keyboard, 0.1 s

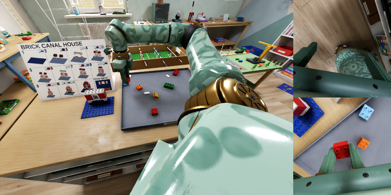R -110 310 435, 1 100 0, 26 0 97, 30. L -352 564 -143, 0 100 0, 53 0 85, 110. Base. Head -58 46. Camera 1230, 0 72 69, 100 0 0

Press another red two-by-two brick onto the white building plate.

R> a24 r2 s12 q6 x12
